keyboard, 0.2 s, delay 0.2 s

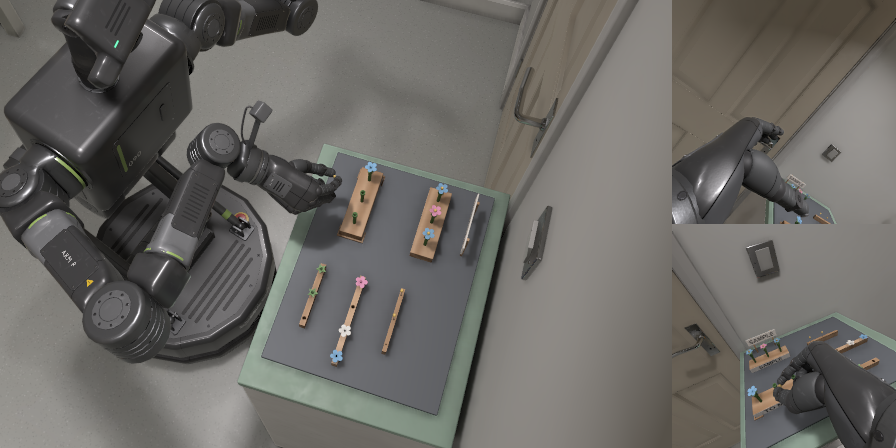R 7 1104 575, 63 63 46, 59 1 -81, 0, tips 15 37 124, 16 55 125, 6 44 71, -10 41 63, -21 40 57. L 30 949 912, 20 9 -97, -96 21 -18, 96, tips 15 12 123, 21 -106 124, 4 -106 125, -13 -107 122, -28 -104 102. Base. Camera 1240, 1 92 40, 100 -1 0

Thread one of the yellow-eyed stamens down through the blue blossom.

-
